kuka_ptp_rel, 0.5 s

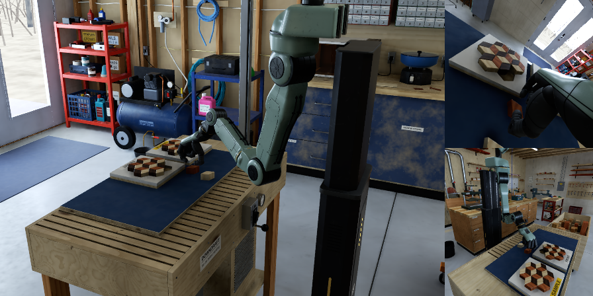R joints 33 11 105 13 -81 -19, 573 -247 58, 0 1 -100, 98 -21 0, 21, tips 22 28 128, 22 84 131, 8 52 89, -13 48 80. Torso joints 750. Base. Camera -304 1361 827, 39 -85 -36, -91 -41 0

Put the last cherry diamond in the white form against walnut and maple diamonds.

PTP_REL {A1 0.08, A2 -0.22, A3 -0.65, A4 -0.35, A5 0.92, A6 0.42}
GRIP(21.3)
